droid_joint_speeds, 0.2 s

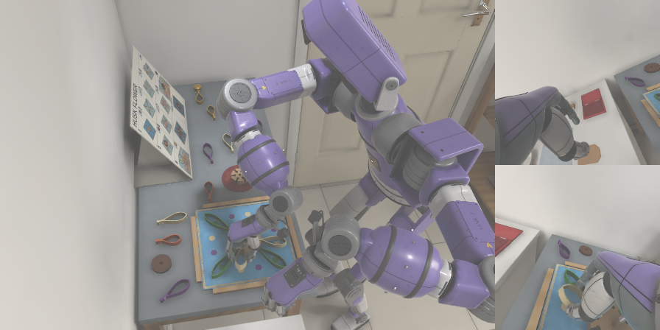R joints 126 5 -118 106 -128 82 -32, 494 60 57, 14 20 -97, 85 -52 2, 14, tips 15 27 125, 15 68 126, 6 44 63, -10 42 56. L joints 124 75 -83 122 69 -74 50, 498 283 221, 0 1 -100, -100 -1 0, 20, tips 15 -22 124, 15 -71 125, 7 -43 74, -10 -40 66. Torso joints 392. Base. Camera 742 635 1106, -29 -61 -74, -90 43 -1

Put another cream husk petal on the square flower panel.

[-0.05, -0.01, -0.03, -0.03, -0.05, -0.02, 0.02, 1.00, 0.000, 0.000, 0.000, 0.000, 0.000, 0.000, 0.000, 0.000, 0.000, 0.000, 0.000, 0.000, 0.00, -0.01, 0.00, 0.00, 0.00, 0.00, 0.00, 0.79, 0.000, 0.000, 0.000, 0.000, 0.000, 0.000, 0.000, 0.000, 0.000, 0.000, 0.000, 0.000, 0.000, 0.000, 0.000, 0.00]
